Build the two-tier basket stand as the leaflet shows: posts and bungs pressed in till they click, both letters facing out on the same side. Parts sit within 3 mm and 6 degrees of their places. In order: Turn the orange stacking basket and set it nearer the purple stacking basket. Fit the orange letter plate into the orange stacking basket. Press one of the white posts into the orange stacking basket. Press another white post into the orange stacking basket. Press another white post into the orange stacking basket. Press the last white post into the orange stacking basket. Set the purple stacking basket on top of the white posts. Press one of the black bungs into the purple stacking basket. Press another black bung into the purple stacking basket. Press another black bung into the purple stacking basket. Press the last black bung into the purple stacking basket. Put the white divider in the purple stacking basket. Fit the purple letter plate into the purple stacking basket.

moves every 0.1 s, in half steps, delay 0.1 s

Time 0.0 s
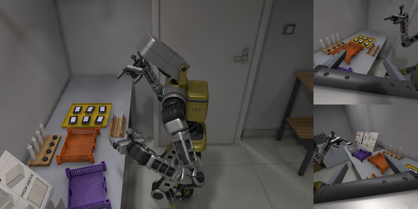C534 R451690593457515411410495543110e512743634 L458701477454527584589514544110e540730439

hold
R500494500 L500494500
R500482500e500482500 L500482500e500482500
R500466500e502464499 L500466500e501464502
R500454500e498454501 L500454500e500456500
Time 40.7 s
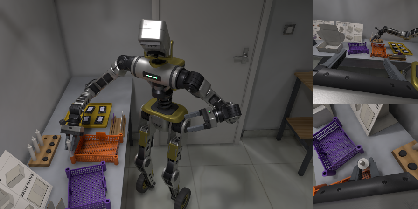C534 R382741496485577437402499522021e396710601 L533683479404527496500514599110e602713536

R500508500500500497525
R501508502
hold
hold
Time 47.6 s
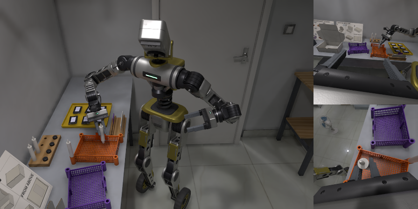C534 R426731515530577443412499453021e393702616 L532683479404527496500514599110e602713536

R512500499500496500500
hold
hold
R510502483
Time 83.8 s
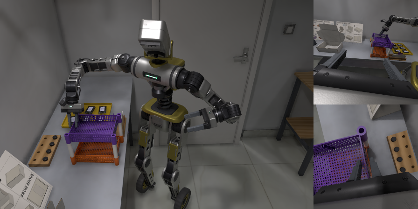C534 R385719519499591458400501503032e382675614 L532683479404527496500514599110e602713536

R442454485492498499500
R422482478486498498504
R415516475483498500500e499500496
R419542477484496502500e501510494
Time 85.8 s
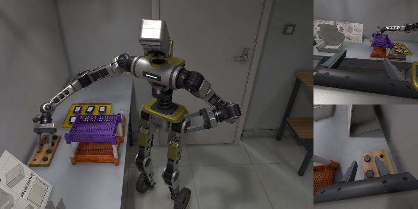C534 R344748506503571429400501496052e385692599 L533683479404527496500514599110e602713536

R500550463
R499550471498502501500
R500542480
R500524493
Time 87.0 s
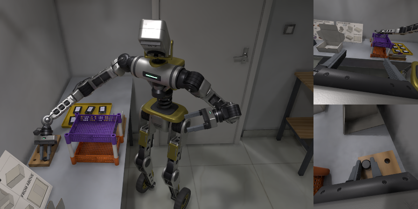C534 R344761497503571429400500497026e390698585 L533683479404527496500514599110e602713536

hold
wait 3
R503474500
R504446502500498500500
R514422509500494500500
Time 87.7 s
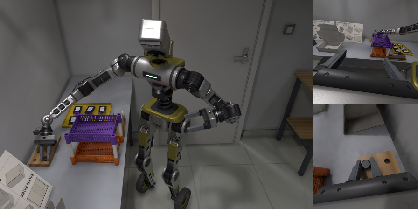C534 R344759497503571429400500497026e389698587 L532683479404527496500514599110e602713536

R529410513500490500500
R537404517500488500500
R540402518500488500500
R543404518499488498500
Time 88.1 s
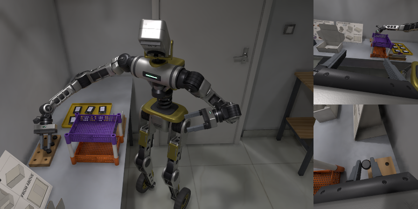C534 R349740500506571430400500491026e384689598 L532683479404527496500514599110e602713536

R545408521499486498500
R549408523500486500500
R556412526500488500500
R566422529499488498500
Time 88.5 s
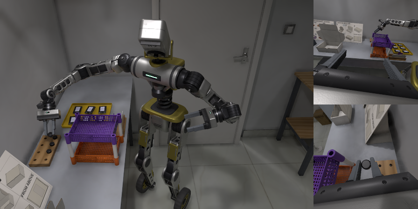C534 R359720505513571430402499481026e382680609 L532683479404527496500514599110e602713536

R574434533500486497500
R568454532502488499500
R555472524500492500500
R532488514499494498500
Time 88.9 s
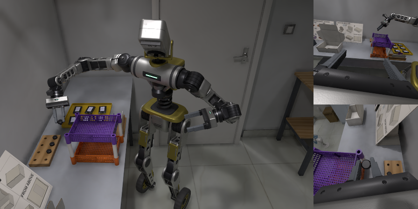C534 R374705512519571432404500473026e383673618 L533683479404527496500514599110e602713536

hold
hold
hold
hold
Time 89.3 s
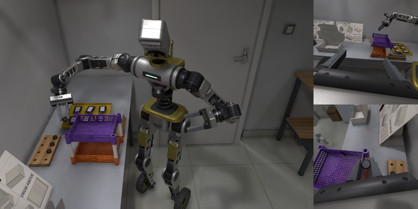C534 R378704513521571432404500471026e383672621 L532683479404527496500514599110e602713536

hold
R506504481
R512510459
R519514441
R518516437
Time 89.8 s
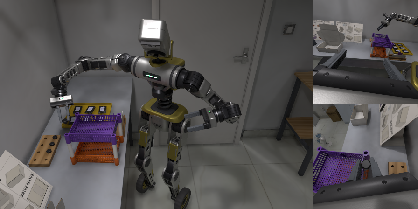C534 R379705509521571432405500470026e382674616 L533683479404527496500514599110e602713536

R517522445
R512526459
R506526478
R502524493
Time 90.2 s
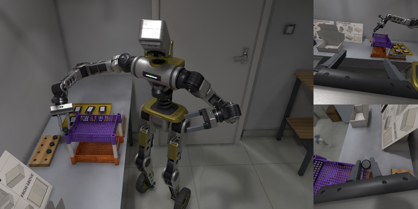C534 R383710497521571433405500470026e382680605 L533683479404527496500514599110e602713536

R500514500
R501506502502500499500
R500506500e498494501
hold
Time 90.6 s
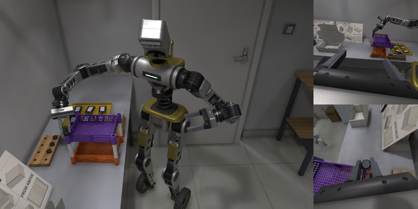C534 R383712496521570432404500471026e382681605 L533683479404527496500514599110e602713536

hold
R501508502
R500514500
R500522500
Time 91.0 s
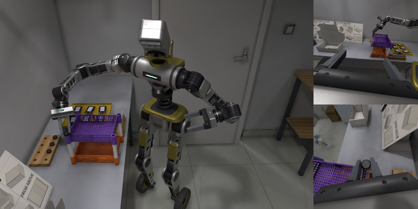C534 R383713496521571432404500471026e382680605 L533683479404527496500514599110e602713536

R500526500
R500524500
hold
R502504499
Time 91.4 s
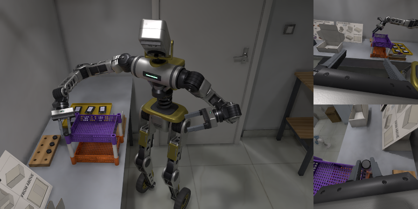C534 R383715496521570432404500471026e382681605 L533683479404527496500514599110e602713536

R502490499
R500488500
hold
hold
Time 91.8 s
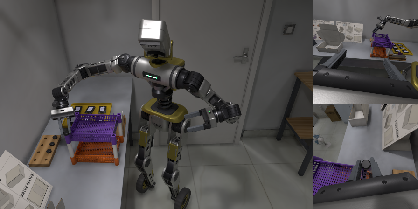C534 R383713496521571433404500471026e382680604 L532683479404527496500514599110e602713536

R500498500
hold
R500504500
R500510500500500500522
hold
